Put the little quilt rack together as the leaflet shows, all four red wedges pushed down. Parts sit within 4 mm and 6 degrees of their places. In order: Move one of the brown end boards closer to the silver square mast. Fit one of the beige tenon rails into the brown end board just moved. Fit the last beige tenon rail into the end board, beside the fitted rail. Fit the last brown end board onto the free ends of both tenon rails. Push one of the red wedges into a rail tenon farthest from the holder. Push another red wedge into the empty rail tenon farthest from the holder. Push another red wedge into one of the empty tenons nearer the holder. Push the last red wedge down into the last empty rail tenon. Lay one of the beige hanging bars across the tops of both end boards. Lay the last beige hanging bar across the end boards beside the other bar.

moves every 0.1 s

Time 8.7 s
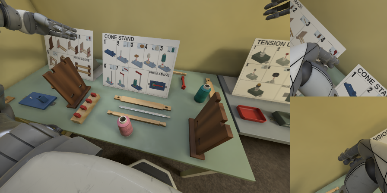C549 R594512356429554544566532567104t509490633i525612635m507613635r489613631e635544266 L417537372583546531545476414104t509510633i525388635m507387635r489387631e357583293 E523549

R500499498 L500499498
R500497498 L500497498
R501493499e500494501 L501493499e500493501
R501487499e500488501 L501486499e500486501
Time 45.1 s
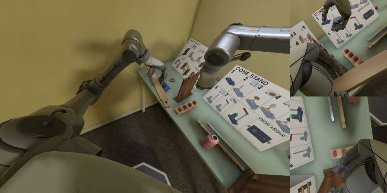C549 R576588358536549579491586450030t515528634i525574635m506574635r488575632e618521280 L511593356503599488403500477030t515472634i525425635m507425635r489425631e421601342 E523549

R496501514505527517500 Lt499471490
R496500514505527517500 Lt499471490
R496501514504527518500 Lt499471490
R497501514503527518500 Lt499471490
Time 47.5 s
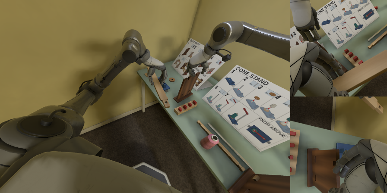C549 R573592376546586520413541526030t515528634i525574635m506574635r488575632e614537289 L510593356503599488403500477030t515472634i525425635m507425635r489425631e421601342 E523549

R501502511497522518500 Lt499471490
R501504513496525521500 Lt499471490
R501504512495525521500 Lt499471490
R501504511494524521500 Lt499471490
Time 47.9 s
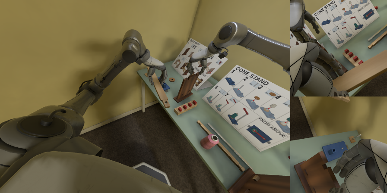C549 R573594381526596503417521552030t515528634i525574635m506574635r488575632e613543290 L510593356503599488403500477030t515472634i525425635m507425635r489425631e420601341 E523549

R502504509494524521500 Lt499471490m499508498
R503506508493524521500 Lt499471490
R503507506493522521500 Lt499471490
R503508504493520521500 Lt499471490
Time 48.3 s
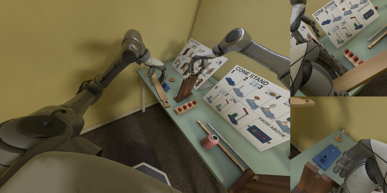C549 R572596384494599488435505576030t515528634i525574635m506574635r488575632e614552290 L510593356503599488403500477030t515472634i525425635m507425635r489425631e420601342 E523549

R503507502495516517500 Lt499471490
R502503499497508508500 Lt499471490
R500500498499502502500 Lt499471490
Lt499471490
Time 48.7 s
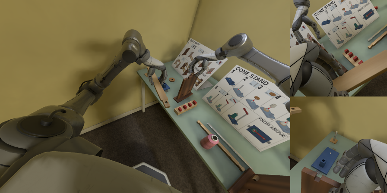C549 R572598385477596485447500585030t515528634i525574635m506574635r488575632e615556289 L510593356503599488403500477030t515472634i525425635m507425635r489425631e420601341 E523549

Lt499471490
Lt499471490
Lt499471490
R499505498 Lt499471490
R498512498 Lt499471490
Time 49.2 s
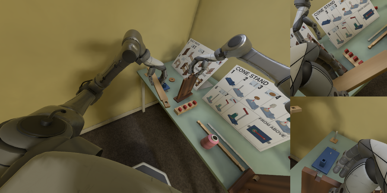C549 R572600385477596485446500584030t515528634i525574635m506574635r488575632e615557289 L510593356503599488403500477030t515472634i525425635m507425635r489425631e420601342 E523549

R499516497 Lt499471490
R500516497 Lt499471490m500508497
R500516498 Lt499471490
R499516499t500502500m500499500r500498500 Lt499471490
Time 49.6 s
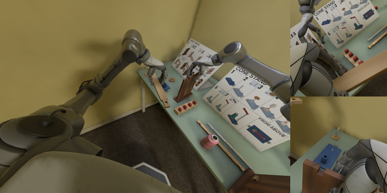C549 R572607384477596485446500584030t515528634i525574635m506574635r488575632e615561288 L510593356503599488403500477030t515472634i525425635m507425635r489425631e420601342 E523549

R500515499t501505500i500496500m500496500r500494500 Lt499471491
R500514498t501505500m500495500 Lt499471490
R500509498t501505500i500496500m500495500r500494499 Lt499471490
Rt501504500i500496500m500495500r500494499 Lt499471490
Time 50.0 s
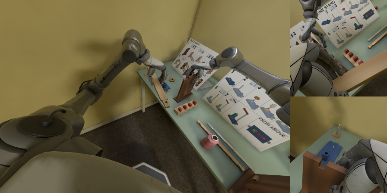C549 R572612384477596485446500584020t516533634i525570635m506569635r488569632e615564288 L510593356503599488403500477030t515472634i525426635m507425635r489425631e420601341 E523549

Rt501504500i500496500m500495500r500494500 Lt499470490
Rt501504500i500496500m500495500 Lt499470490
Rt501504500i500496500m500495500r500501500 Lt499470490
Rt501504500i500496500m500495500 Lt499470490
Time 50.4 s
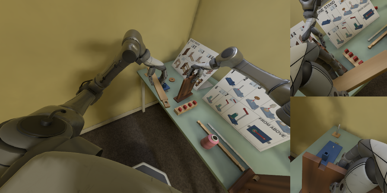C549 R572612384477596485446500584010t516537634i525564635m506563636r488565631e615564288 L510593356503599488403500477030t515472634i525426635m507425635r489425631e420601341 E523549

Rt500499500i500496500m500500499 Lt499470490
Ri500495500m500501499 Lt499470490
Rt501507498i500498499m500497499r500499500 Lt499471490
Rt502521493i499493497m500493498r500498499 Lt499471490
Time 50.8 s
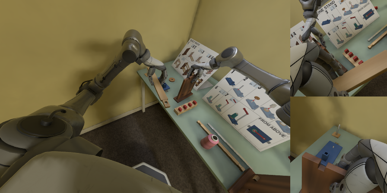C549 R572612384477596485446500584010t516536634i525562636m506563635r488566631e615564288 L510593356503599488403500477030t515472634i525426635m507425635r489425631e420601342 E523549

R500498498t504532487i498487494m500490497r500496499 Lt499470490
R500486495t504532485i497483492m499489495r500496499 Lt499470490
R500473492t503531486m499488494 Lt499470490
R500464483501499500500t503530486 Lt499471490
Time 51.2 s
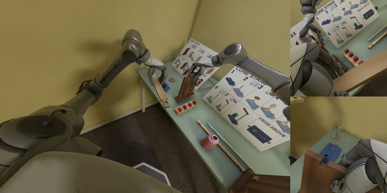C549 R572606382477596485446500584006t517540634i524563635m506562635r488563631e617561287 L510593356503599488403500477030t515472634i525426635m507425635r489425631e420601341 E523549

R501463474501497500500t503530486i498482492r500497499 Lt499471490
R502464468502491499500t503530486 Lt499470490
R502466466502485498500t503530486 Lt499470490
R502468465502481498500t503530486i497483493 Lt499470490
